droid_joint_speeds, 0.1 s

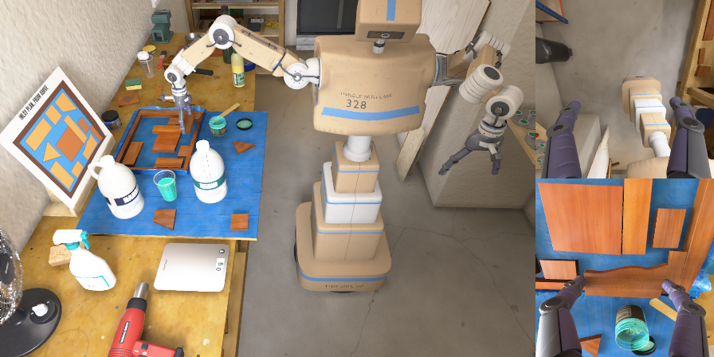R joints 16 125 -104 78 -5 45 -99, -45 -746 80, 0 0 -100, -100 4 0, 109, tips 0 -64 147, 0 62 147. L joints 135 -5 -147 52 -78 70 -140, 470 198 284, 0 0 -100, 0 -100 0, 126, tips 0 75 146, 0 -74 147. Torso joints 533. Base. Camera 1237 -352 1056, -69 -3 -72, -2 100 -3

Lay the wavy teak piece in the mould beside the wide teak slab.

[0.07, -0.15, -0.07, -0.08, 0.02, -0.07, 0.01, 0.25, 0.000, 0.000, 0.000, 0.000, 0.000, 0.000, 0.00, -0.01, 0.00, 0.00, 0.00, 0.00, 0.00, 0.00, 0.000, 0.000, 0.000, 0.000, 0.000, 0.000, 0.000, 0.000, 0.000, 0.00]
